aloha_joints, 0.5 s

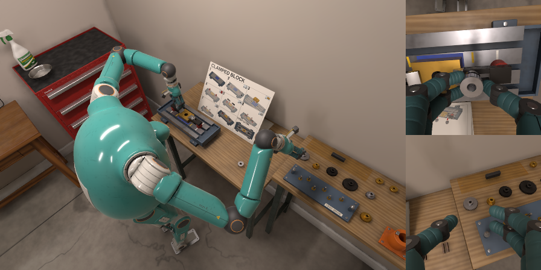R joints 38 52 4 111 41 -92 117, 563 -391 230, 69 -6 -72, -9 -100 0, 41, tips 0 -30 145, 12 29 146, -12 29 147. L joints 71 77 -62 127 88 -85 -20, 362 245 124, 0 0 -100, -6 100 0, 21, tips 0 19 145, 12 -19 146, -12 -18 146. Torso joints 476. Base. Camera 5 -710 1066, 28 56 -78, 82 -56 -11
[1.244, 1.344, -1.079, 2.220, 1.530, -1.485, -0.351, 0.16, 0.000, 0.019, 0.145, 0.012, -0.019, 0.146, -0.012, -0.018, 0.146, 0.660, 0.899, 0.069, 1.937, 0.708, -1.606, 2.038, 0.33, 0.000, -0.030, 0.145, 0.012, 0.029, 0.146, -0.012, 0.029, 0.147, 0.476, 0.000, 0.000, 0.000]

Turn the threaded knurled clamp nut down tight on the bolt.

[1.264, 1.340, -1.101, 2.213, 1.533, -1.482, -1.418, 0.05, 0.000, 0.004, 0.139, 0.012, -0.007, 0.142, -0.012, -0.006, 0.142, 0.661, 0.900, 0.070, 1.938, 0.709, -1.607, 2.038, 0.33, 0.000, -0.031, 0.145, 0.012, 0.029, 0.146, -0.012, 0.029, 0.147, 0.476, 0.000, 0.000, 0.000]
